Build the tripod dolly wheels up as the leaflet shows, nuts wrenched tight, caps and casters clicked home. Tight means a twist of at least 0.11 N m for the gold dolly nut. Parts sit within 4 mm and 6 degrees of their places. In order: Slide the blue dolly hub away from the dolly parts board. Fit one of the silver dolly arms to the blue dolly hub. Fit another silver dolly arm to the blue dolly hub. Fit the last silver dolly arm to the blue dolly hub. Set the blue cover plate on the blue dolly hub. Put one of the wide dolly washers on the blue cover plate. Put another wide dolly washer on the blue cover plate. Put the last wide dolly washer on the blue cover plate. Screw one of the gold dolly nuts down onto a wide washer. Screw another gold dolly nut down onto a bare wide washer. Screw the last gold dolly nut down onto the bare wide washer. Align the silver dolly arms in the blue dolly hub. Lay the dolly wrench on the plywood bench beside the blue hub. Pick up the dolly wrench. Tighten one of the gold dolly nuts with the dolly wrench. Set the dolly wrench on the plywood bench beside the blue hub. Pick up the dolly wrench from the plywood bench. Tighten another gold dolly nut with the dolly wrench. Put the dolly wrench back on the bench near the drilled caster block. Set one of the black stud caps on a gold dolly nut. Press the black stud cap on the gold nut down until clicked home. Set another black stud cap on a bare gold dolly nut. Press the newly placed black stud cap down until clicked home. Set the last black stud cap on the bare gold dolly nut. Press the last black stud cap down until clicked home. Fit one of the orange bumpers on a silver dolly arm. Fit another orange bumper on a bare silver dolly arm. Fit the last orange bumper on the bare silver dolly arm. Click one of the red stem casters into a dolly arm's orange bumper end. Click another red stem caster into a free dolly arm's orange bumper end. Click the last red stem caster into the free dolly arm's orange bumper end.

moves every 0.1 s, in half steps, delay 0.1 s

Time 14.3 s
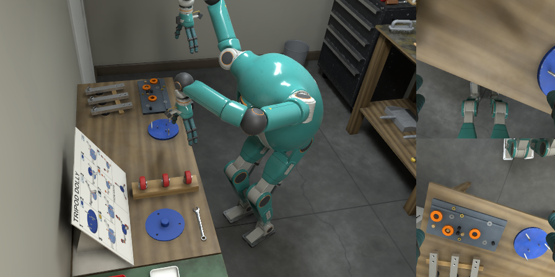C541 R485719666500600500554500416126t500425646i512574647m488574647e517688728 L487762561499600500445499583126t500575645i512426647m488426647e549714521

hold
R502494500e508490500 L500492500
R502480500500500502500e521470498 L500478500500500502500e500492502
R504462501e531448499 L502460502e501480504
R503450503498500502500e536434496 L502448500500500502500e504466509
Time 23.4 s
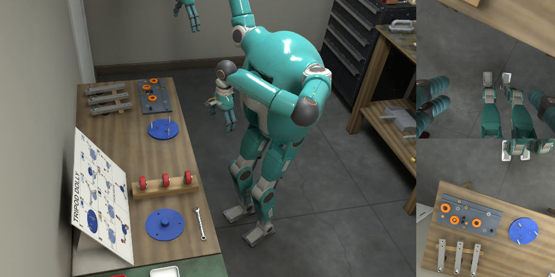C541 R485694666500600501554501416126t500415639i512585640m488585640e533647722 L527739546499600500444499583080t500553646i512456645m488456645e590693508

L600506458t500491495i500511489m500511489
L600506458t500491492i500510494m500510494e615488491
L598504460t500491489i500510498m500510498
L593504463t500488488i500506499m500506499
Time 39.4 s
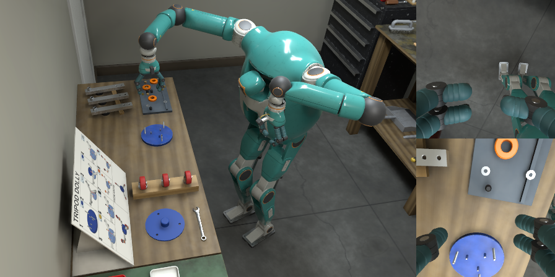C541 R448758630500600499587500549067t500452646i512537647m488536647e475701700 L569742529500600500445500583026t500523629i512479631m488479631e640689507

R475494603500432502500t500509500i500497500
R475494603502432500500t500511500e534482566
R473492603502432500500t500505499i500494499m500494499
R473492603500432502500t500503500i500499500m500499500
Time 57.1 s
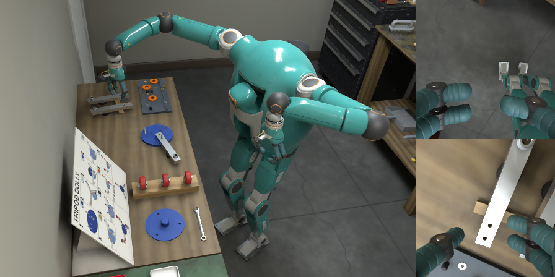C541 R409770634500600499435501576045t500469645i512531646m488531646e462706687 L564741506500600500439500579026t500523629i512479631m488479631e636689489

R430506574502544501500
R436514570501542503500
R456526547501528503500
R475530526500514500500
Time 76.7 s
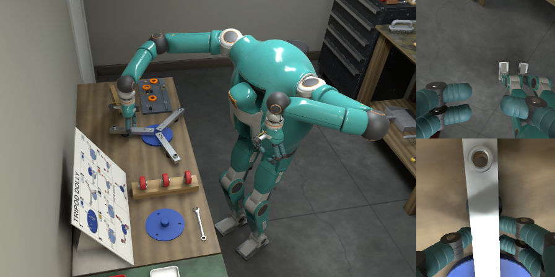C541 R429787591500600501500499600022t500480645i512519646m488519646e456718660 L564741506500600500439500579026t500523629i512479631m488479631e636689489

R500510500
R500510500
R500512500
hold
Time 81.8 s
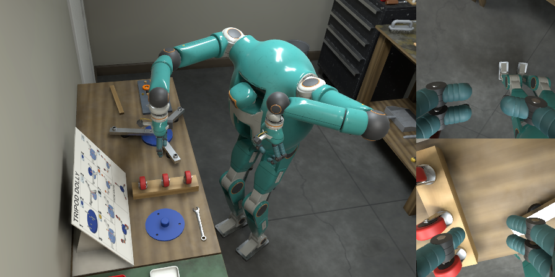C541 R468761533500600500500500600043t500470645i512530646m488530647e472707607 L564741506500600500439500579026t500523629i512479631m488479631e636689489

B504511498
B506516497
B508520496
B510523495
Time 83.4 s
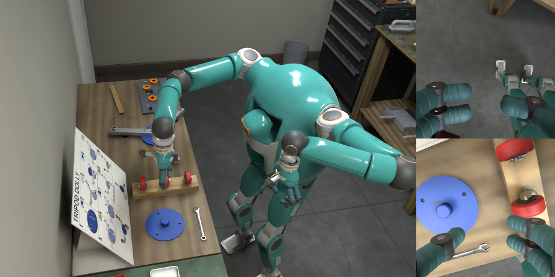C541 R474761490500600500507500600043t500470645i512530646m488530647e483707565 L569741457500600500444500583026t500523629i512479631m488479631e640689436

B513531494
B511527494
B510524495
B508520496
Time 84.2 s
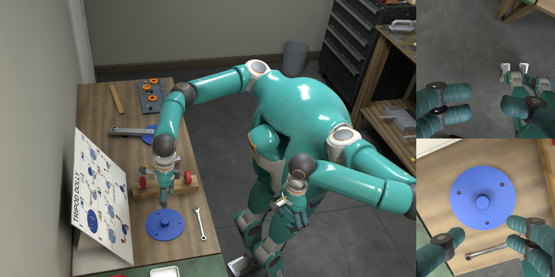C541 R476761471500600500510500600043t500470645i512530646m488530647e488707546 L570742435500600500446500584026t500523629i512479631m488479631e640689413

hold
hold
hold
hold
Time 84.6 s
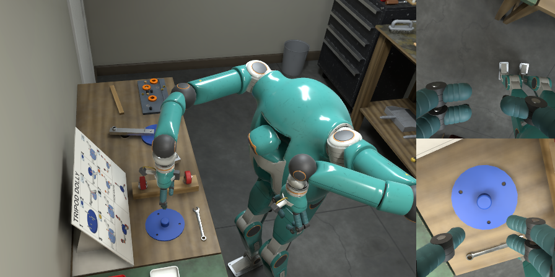C541 R477761471500600500510500600043t500470645i512530646m488530647e488707545 L570741435500600500446500584026t500523629i512479631m488479631e640689412

R500516498500496500500
R500536498500490500500
R500558498500484500500
R500570498500480500500
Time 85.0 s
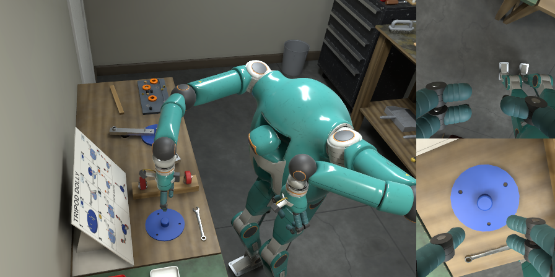C541 R477764471500600500506500600043t500470645i512530646m488530647e488709545 L570741435500600500446500584026t500523629i512479631m488479631e640689412

R500562498500482500500
R500544498500488500500
R500522500500494500500
hold
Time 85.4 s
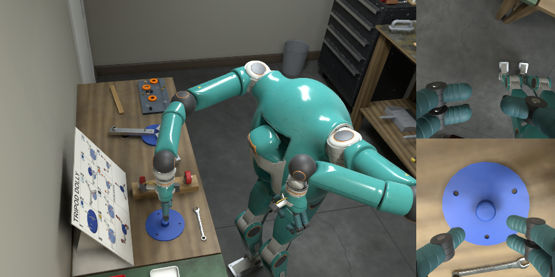C541 R477777470500600500494500600043t500470645i512530646m488530647e488716544 L570741435500600500446500584026t500523629i512479631m488479631e640689412

hold
R496514499
R492528498500504500500t500504500i500497500m500496500
R492540498t500499500i500500501m500499500
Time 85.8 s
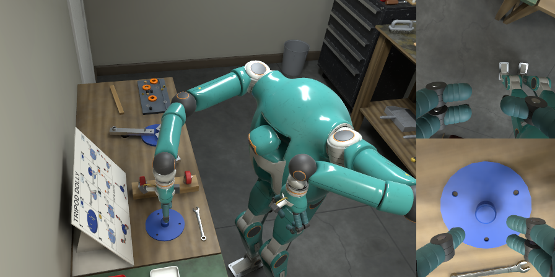C541 R476779470500600500493500600043t500470645i512530646m488530647e488717544 L570741435500600500446500584026t500523629i512479631m488479631e640689412

R494542501500504502500t500505499i500496499m500495499
R496540501t500499500i500501500m500501500
R498532500t500499501
R500518500i500501501
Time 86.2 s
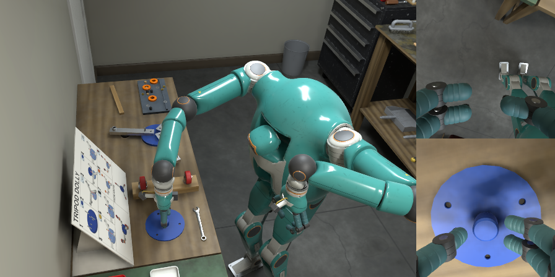C541 R475787470499600500496500600037t500472644i512528646m488527646e489721544 L570741435500600500446500584026t500523629i512479631m488479631e640689412

R500506500
hold
hold
Rt500505500i500495500m500496500
Rt500512500i500488500m500488500
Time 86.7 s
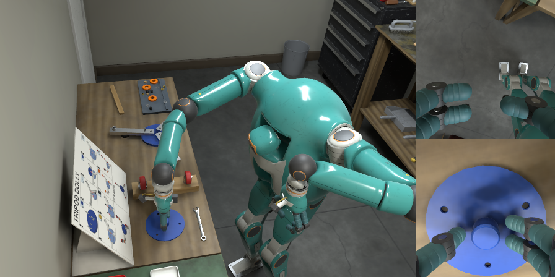C541 R475790470499600500496500600041t500470646i512529647m488529646e490722544 L570741435500600500446500584026t500523629i512479631m488479631e640689412

Rt500505499i500496499m500497500
Rt500503500i500497500m500498500
Rt500501500i500498500m500498500
Rt500508498i500494499m500494499
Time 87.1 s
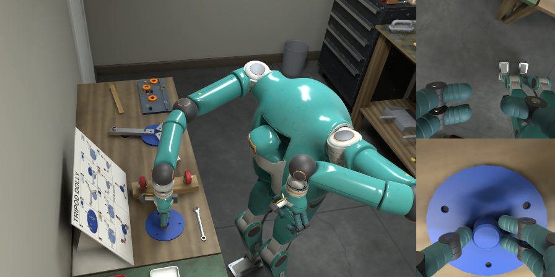C541 R475790470499600500496500600028t500477645i512522646m488523647e490722544 L570741435500600500446500584026t500523629i512479631m488479631e640689412

Rt500514495i500489497m500489497
Rt500517494i500488496m500488496
Rt500515494
Ri500488496m500488496
hold
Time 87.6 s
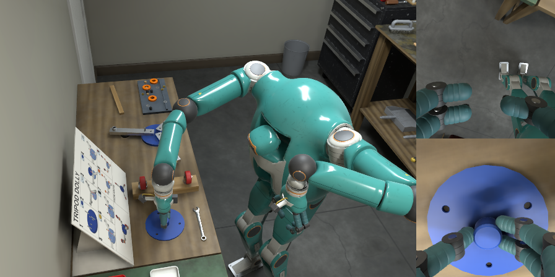C541 R475790470499600500496500600021t500481645i512518646m488519646e490722544 L570741435500600500446500584026t500523629i512479631m488479631e640689412

hold
R500482500
R500460500
R500430500
R504410501
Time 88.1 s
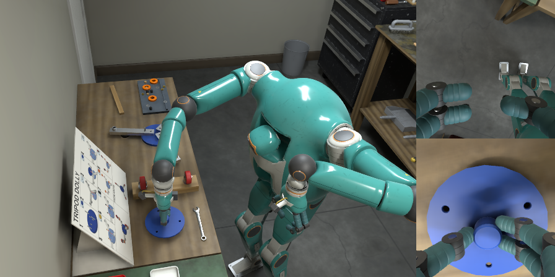C541 R475784470499600500496500600021t500481645i512518646m488519646e489720544 L570741435500600500446500584026t500523629i512479631m488479631e640689412

R515400505500498500500
R534406514
R560434527500498498500
R586466537502496498500
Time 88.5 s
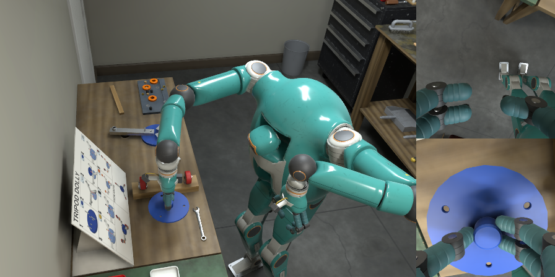C541 R480764472499600500495500600021t500481645i512518646m488519646e487710546 L570741435500600500446500584026t500523629i512479631m488479631e640689412

R599488542502496500500
R601496543500496500500
R602500541500496498500
R602502541502496498500
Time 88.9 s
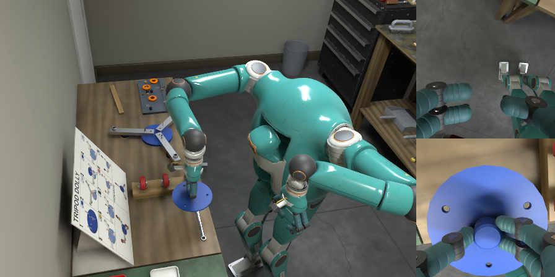C541 R501762481499600499492501600021t500481645i512518646m488519646e483708553 L570741435500600500446500584026t500523629i512479631m488479631e640689412

R603502543502496498500
R601500543500496498500
R602500541500496498500
R602500541500496500500
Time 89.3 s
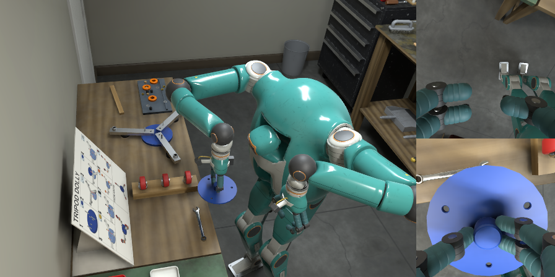C541 R523762490499600500489500599021t500481645i512518646m488519646e483709554 L570741435500600500446500584026t500523629i512479631m488479631e640689412

R596500550502494500500
R579500560502490498500e507508487
R529500574500484498500
R473500584500480500500
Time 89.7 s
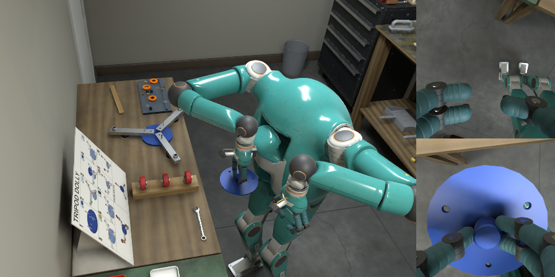C541 R542762502500600500483500599020t500481645i512518646m488519646e485709550 L570741435500600500446500584026t500523629i512479631m488479631e640689412

R438500589500478500500
R426498584502476498500
R421498579502476498500
R422498575500478500500
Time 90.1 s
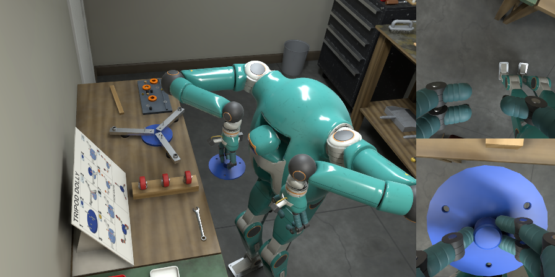C541 R529762520500600500467500594020t500481645i512518646m488519646e478710571 L570741435500600500446500584026t500523629i512479631m488479631e640689412

R424500578500478500500
R424500578502478500500
R421498579502478502500e522478632
R424498578500476502500e533472628
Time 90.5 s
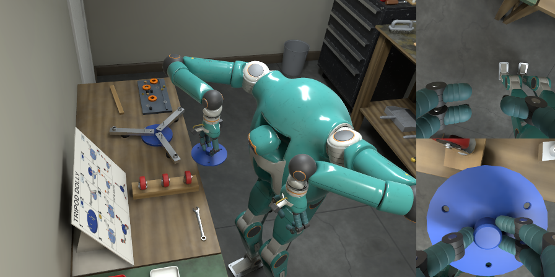C541 R512762537500600500452500588020t500481645i512518646m488519646e477710600 L570741435499600500446500584026t500523629i512479631m488479631e640689412

R424498576500476500500e544472618
R422498577502478500500
R422496577500478502500
R424500578500476500500
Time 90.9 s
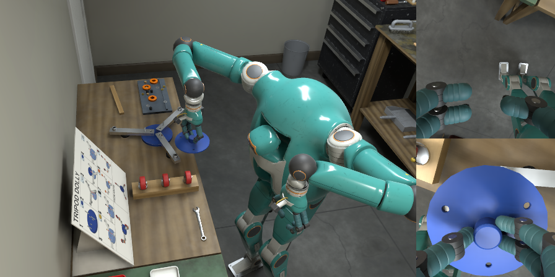C541 R495762553500600500438500579020t500481645i512518646m488519646e486704626 L570741435499600500446500584026t500523629i512479631m488479631e640688412

R424498576500476500500
R422498575500478502500
R422498577500478502500
R424498576502476502500
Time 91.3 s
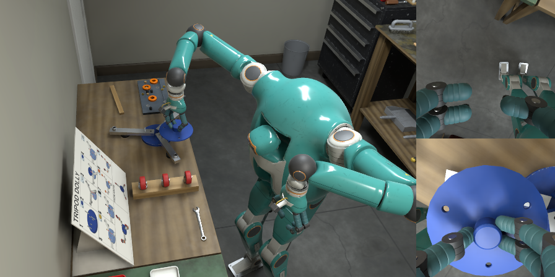C541 R478762570500600499426501567020t500481645i512518646m488519646e498697641 L570741435500600500446500584026t500523629i512479631m488479631e640689412

R424500576502476502500
R425508574500478502500
R440534561500482500500
R456558544500486500500
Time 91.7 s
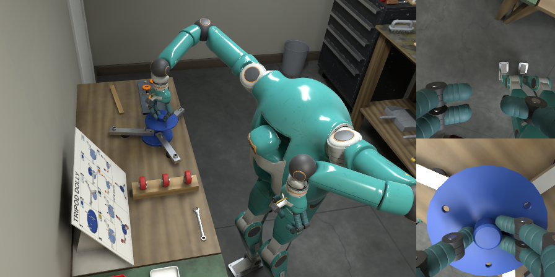C541 R462764587500600499416500554020t500481645i512518646m488519646e505692647 L570741435500600500446500584026t500523629i512479631m488479631e640689412

R477558522
R492542507
R500522498
hold
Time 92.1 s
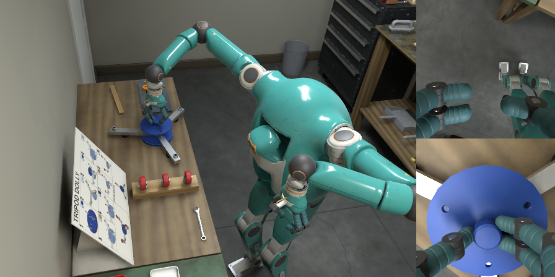C541 R458775591500600499414501550020t500481645i512518646m488519646e504695647 L570741435500600500446500584026t500523629i512479631m488479631e640689412

hold
R500498500
hold
R500502500
R500508498502500502500
R501510496
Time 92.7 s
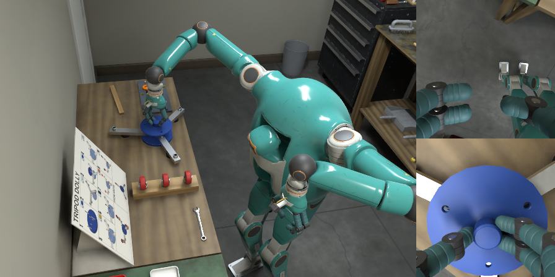C541 R458776591500600500414500550020t500481645i512518646m488519646e504696647 L570741435500600500446500584026t500523629i512479631m488479631e640689412

R500510498
R500510500
R500510500
R500510500
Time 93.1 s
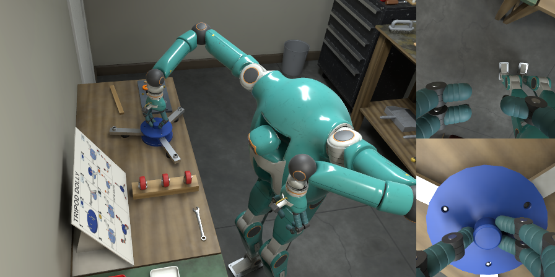C541 R458778590499600500414499550020t500481645i512518646m488519646e503697646 L570741435500600500446500584026t500523629i512479631m488479631e640689412

R500512500
R500510500
R498510500
R498510500
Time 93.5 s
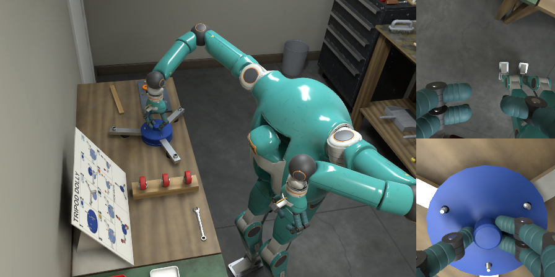C541 R458781590499600500414499550020t500481645i512518646m488519646e503698646 L570741435500600500446500584026t500523629i512479631m488479631e640689412

R500510500
R500508500
hold
R500502500
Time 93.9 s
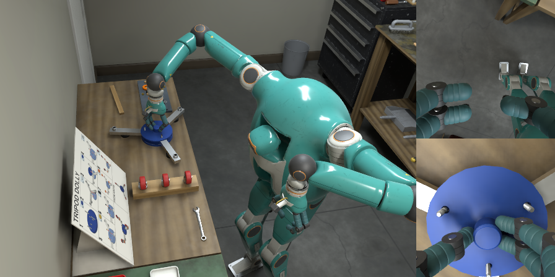C541 R458783590499600500414499550020t500481645i512518646m488519646e502699646 L570741435500600500446500584026t500523629i512479631m488479631e640689412

hold
hold
R500498500
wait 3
R500500500t500510497i500491497m500490497 L483496504500498500500
Rt500504499i500497499m500497499 L463494510500494500500
Rt500499500i500501500m500501500 L437492519500492500500
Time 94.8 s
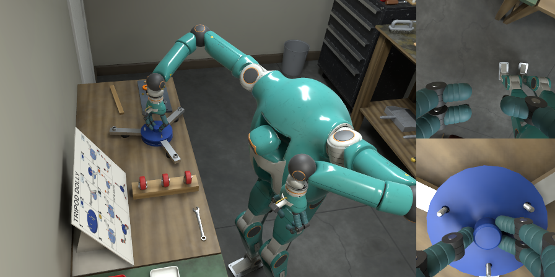C541 R458783590499600500414499550021t500481645i512518646m488519646e502699646 L569741435500600500446500584026t500523629i512479631m488479631e639689411

R498498500t500498500i500502500m500502500 L419488523500488500500
R498488500t500497500i500503500m500503500 L404486528500486500500
R500470500t500496500i500504500m500504500 L399484529498486500500
R502446500t500493500i500507500m500507500 L399486529498486500500
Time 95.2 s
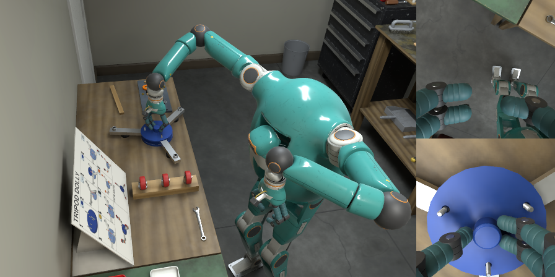C541 R458782590499600500414499550026t500478645i512520646m488522646e502699646 L552739440500600500439500579026t500523629i512479631m488479631e618692408

R504424499500498500500i500506500m500505500 L398484529500486500500
R517416487 L399486529500486500500e399492529
R535414473 L399486529500484502500
R554426457i500501500 L399484529500484502500
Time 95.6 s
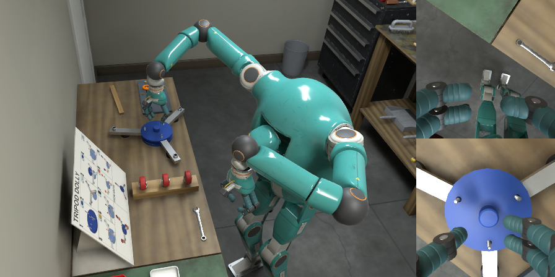C541 R459767589499600500413499550038t500471645i512527646m488527646e505693647 L530736446501600500431500572026t500523629i512479631m488479631e594692413

R567440445 L399486529500486502500
R574450440500500498500 L404486528500486502500
R574452440 L413486524500488502500
R570454444 L435490518500490502500
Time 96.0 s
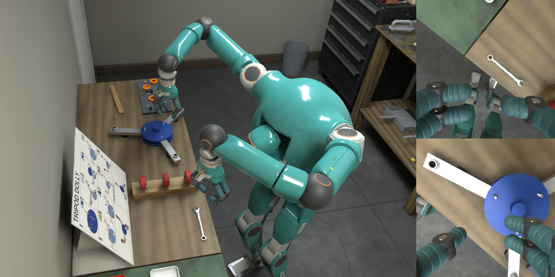C541 R473753578499600500413499550039t500471645i512528646m488528646e505691646 L509732452500600500423500564026t500523629i512479631m488479631e574690423

R562460450 L458494513500494502500
R549470462 L478496506
R532480474498500498500
R517490487
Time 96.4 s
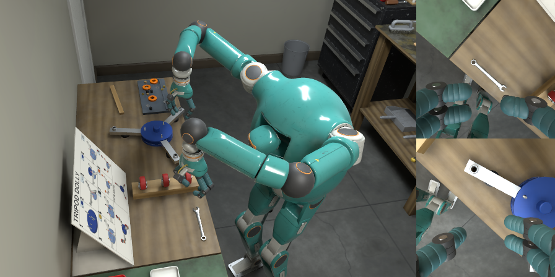C541 R486744568499600500413499550039t500471645i512528646m488528646e499693641 L498731455500600500420500560026t500523629i512479631m488479631e566689430

R505496495500500498500
hold
hold
hold
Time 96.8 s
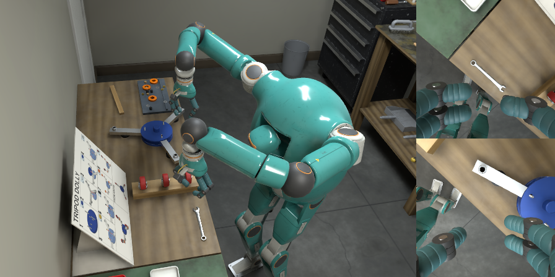C541 R488743566500600500413500550039t500471645i512528646m488528646e498694639 L498731455500600500420500560026t500523629i512479631m488479631e566689430

hold
B500499499
B499496497
B498491493
B498486490
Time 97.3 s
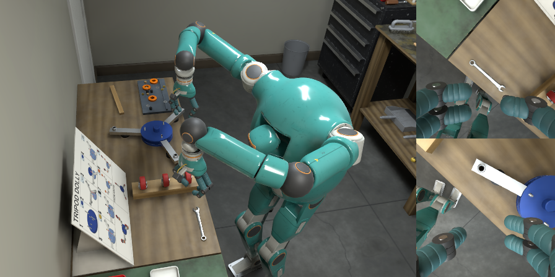C541 R488743567500600500414500550039t500471645i512528646m488528646e498694640 L497731456500600500421499561026t500523629i512479631m488479631e565689431

B497482486
B496478483
B495474480
B495471477
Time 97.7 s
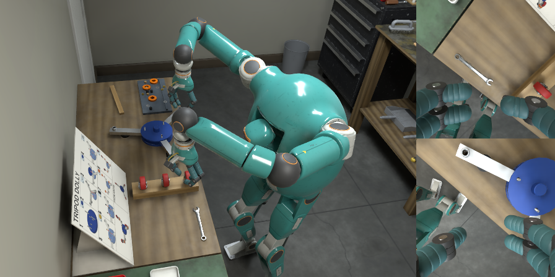C541 R486743580500600500416500554039t500471645i512528646m488528646e499694651 L490731468500600500423499564026t500523629i512479631m488479631e558689439

B494468475
B493466474
B493464473
B493463471
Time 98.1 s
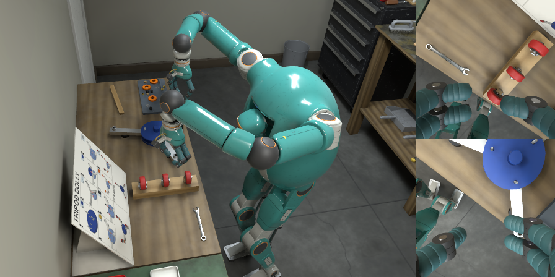C541 R484743601500600500420500560039t500471645i512528646m488528646e502694671 L480731490500600500428500570026t500523629i512479631m488479631e546689455

B493463471
B493462471
B493463471
B493465472
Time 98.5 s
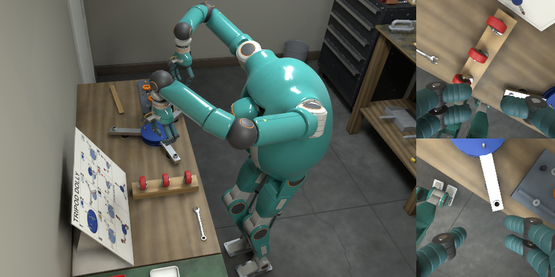C541 R484743627500600500426500567039t500471645i512528646m488528646e508694694 L470731516500600500435500576026t500523629i512479631m488479631e533689475

B493466473
B494468475
B495471478
B496475481
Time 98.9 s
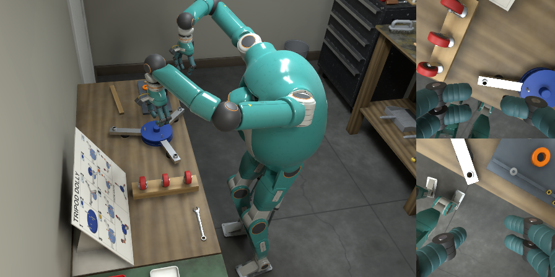C541 R486743649500600500431500573039t500471645i512528646m488528646e516694714 L464731540500600500441500581026t500523629i512479631m488479631e523689494

B496478483
B497482486
B497486490
B498491493
